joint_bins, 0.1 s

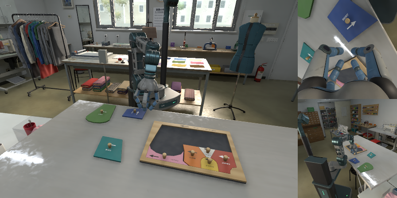R joints 76 -67 -17 125 24 64 -79, 345 -277 92, 7 -19 -98, 68 73 -9, 38, tips 0 -28 157, 28 0 157, 0 29 158, -29 0 158. Torso joints 580. Base. Camera 983 -678 516, -75 49 -45, 55 84 1

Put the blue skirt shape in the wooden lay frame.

130 125 121 135 138 132 129 61 128 128 128 128 128 128 128 128 128 128 128 128 128 128 128 128
